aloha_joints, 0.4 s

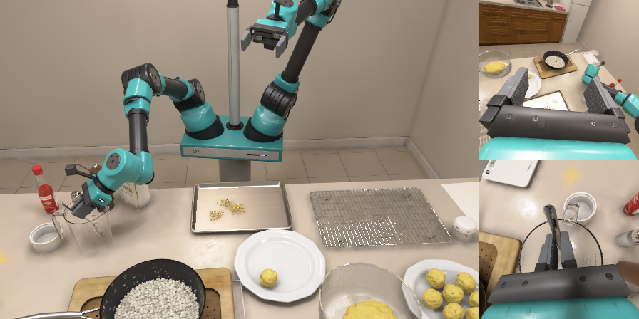R joints -4 53 68 -81 62 104, 863 -346 141, 39 -67 -63, -86 -51 1, 10. L joints -24 -4 114 -92 11 -101, 550 152 531, 92 -30 -24, -30 -95 4, 94. Camera 1651 209 926, -81 -9 -58, -10 99 -1
[-0.425, -0.073, 1.993, -1.611, 0.198, -1.771, 1.00, -0.074, 0.920, 1.190, -1.407, 1.087, 1.809, 0.10]

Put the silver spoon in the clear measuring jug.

[-0.425, -0.073, 1.993, -1.611, 0.198, -1.771, 1.00, -0.071, 0.922, 1.203, -1.415, 1.081, 1.826, 0.00]
